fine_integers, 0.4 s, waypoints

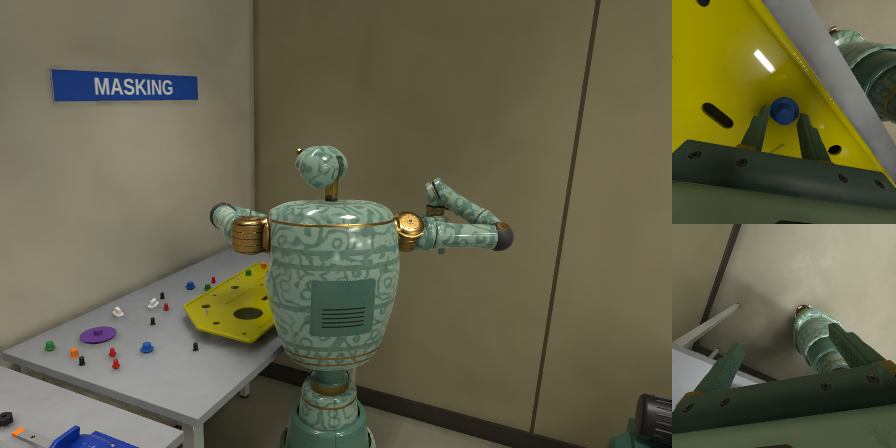R 284 -429 242, -1 0 -100, -98 -18 1, 110. L 403 41 71, -1 -2 -100, -100 -1 1, 37. Base. Camera -1403 290 794, 95 -20 -26, -20 -98 3
28409,-42861,24163,24019,-20066,-106,11000,40301,4121,7065,22233,-21942,68,3673,0,0,0

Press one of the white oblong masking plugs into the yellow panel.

28406,-42858,24196,24106,-19987,-94,11000,40509,10796,10379,23854,-20191,-23,3373,-56,38,2
